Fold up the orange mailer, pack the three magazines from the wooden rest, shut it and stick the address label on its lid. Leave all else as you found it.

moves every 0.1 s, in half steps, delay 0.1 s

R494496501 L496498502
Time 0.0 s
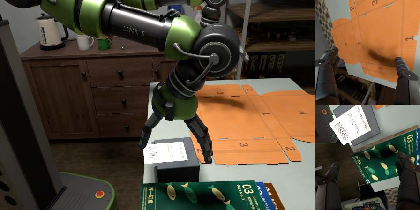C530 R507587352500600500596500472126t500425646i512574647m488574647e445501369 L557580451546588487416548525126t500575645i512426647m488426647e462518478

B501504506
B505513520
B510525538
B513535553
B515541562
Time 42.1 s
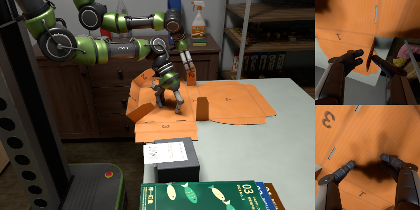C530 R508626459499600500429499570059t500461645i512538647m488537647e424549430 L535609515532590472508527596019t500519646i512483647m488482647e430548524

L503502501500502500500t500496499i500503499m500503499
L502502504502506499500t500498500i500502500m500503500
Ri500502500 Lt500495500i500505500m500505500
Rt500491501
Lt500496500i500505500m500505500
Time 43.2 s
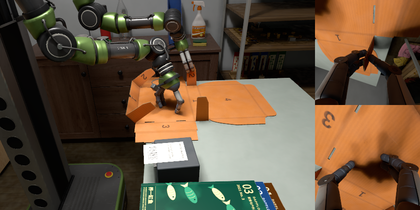C530 R508626459500600500429500570060t500461645i512538646m488538646e424549430 L534609515532591472511526596000t500509646i512492647m488493647e430548524

Rm500502501 L499502498t500475484i500519489m500518489
L484498499t500476485
L463496497t500477486i500519490m500519490
L446498497500498500500t500478487
L436504495
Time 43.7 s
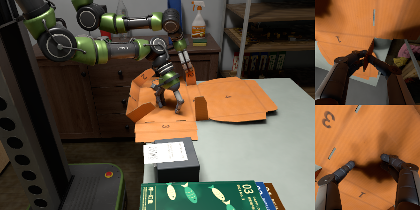C530 R508626459499600500428499570060t500461645i512538646m488539647e424549430 L531608515533590472510526596000t500507644i512493646m488493646e426549524

Rt500489502m500501501 L431512495499498503500
Ri500501501 L433520494
L434530496498498505500i500521489
Rt500490501 L437542497498496505500
R498528496 L441554497t500481490i500523487
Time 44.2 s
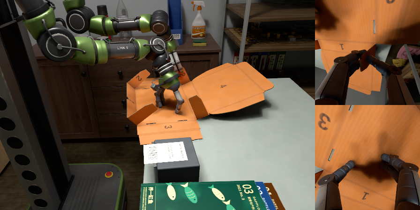C530 R508626459500600500428500569062t500460646i512539647m488539647e424548430 L519610514534590472509527596000t500504642i512490647m488492646e414551525

Rt500491501i500499500m500499500 L447562496
L454570497499498507500t500483491i500523488
L463574495499496507500
Rt500492501 L479564488495486509500
Rt500499500i500498500m500498500 L495548480493476512500
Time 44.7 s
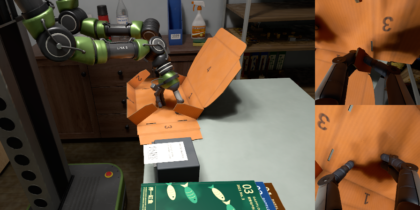C530 R508626460500600500428500569062t500459646i512538647m488538647e424548430 L509620514533590472505528596000t500499638i512486649m488489647e407552526

Rt500506499i500496499m500496499 L507530472489466514500
Rt500508498i500494499m500494499 L512522470487462515500t500488495i500527486
Rt500508499 L513518467485460516500
Ri500495500m500495500 L512518468485462516500
Rt500505501i500497501m500497501 L510526475488472512500
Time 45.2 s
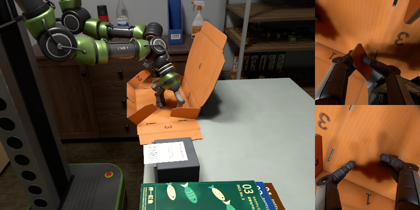C530 R509626459499600501428499569058t500461644i512536646m488537646e424548430 L510622509534590473481535592000t500498638i512485649m488489648e411552525

R495522498t500503501i500499501m500498501 L508536483
R495494498 L506536489
R496462495t500504501i500498500m500497500 L506528493
R493438481511512506500t500508500i500495500m500495500
R494420463522524505500t500512499i500491499m500491499
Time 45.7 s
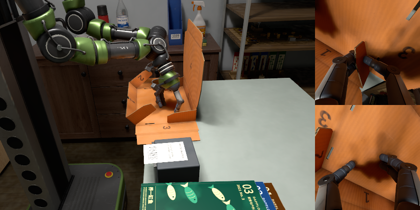C530 R508624459498600502428497569054t500464645i512535646m488535647e423549430 L511626507533590473471537588000t500498639i512486649m488489648e415551524

R487424444530536508500t500516497i500487498m500487498 Lt500487493i500526487
R482434433535540508500t500501500i500499500m500498500
R481444427536542510500t500496502i500502501
R480454423536544510500t500496502i500502501m500502501
R476464421536544510500
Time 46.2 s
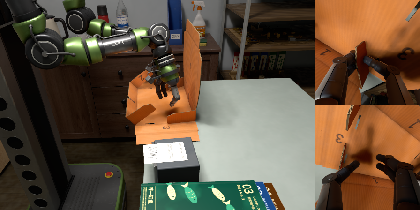C530 R505609447496596526450476583041t500470645i512529646m488529646e416551422 L512626507533590472471538588000t500499639i512486649m488489648e416551524

R474470417535544508500t500503500i500497500m500497500
R469482415535544508500t500504499
R466490414535542508500t500501500
R460502415535542508500t500504499i500497500m500498500
R456512417535542508500t500499500i500500501m500500501
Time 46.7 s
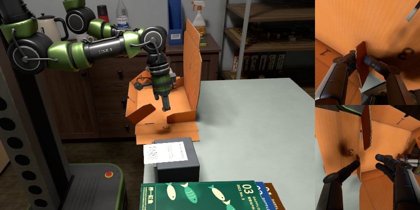C530 R500605430502587549478452585035t500474645i512526646m488526646e408552417 L512626507533590472471538588000t500499639i512486649m488489648e415551524

R451524419533542509500
R447534421533542509500t500498501i500501500
R442544423533542509500
R437556428533542509500
R433566432533542509500
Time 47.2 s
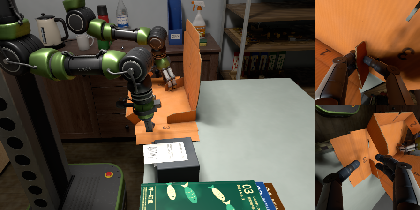C530 R491611416513575565503434575036t500473646i512526647m488526647e402552417 L512626507533590472471538588000t500499639i512486649m488489648e416551524

R432572439530540508500
R447556457522530505500
R467534478 Lt500486492i500525488
hold
hold
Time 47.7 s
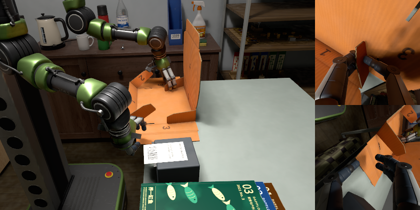C530 R481621407525564573520423561036t500473646i512526647m488526647e398552419 L512626506533590472471538588000t500499639i512486649m488489648e416551524

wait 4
R498498501
hold
hold
hold
R503530492504496498500 L496514500
R507556488508494498500 L496522500
